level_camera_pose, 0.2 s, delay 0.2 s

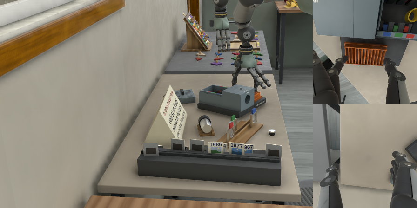R 307 506 2257, 0 100 0, 8 0 -100, 126, tips 0 -75 145, 23 74 147, 0 74 147, -23 74 147. L 366 614 1899, -1 100 -1, -74 0 67, 92, tips 0 59 151, 23 -106 125, 0 -51 152, -23 -104 128. Base. Camera 702, -2 34 94, 100 6 0
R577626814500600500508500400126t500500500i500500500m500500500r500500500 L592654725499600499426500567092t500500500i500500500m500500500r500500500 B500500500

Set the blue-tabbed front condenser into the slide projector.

L591653725499600499426500567078t500497500m500512501r500500501
